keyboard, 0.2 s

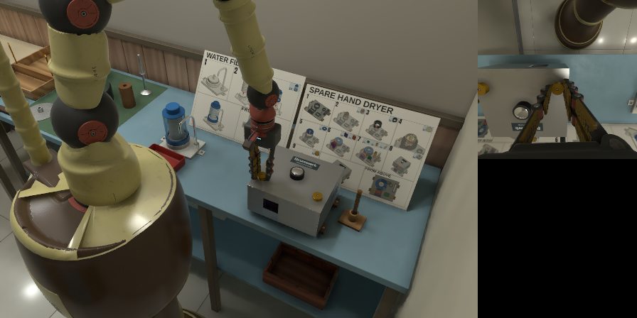R 54 819 852, 1 100 1, -89 1 46, 26. Base. Camera 969, -1 67 74, 100 2 0

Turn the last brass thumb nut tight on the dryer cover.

> e23 x9
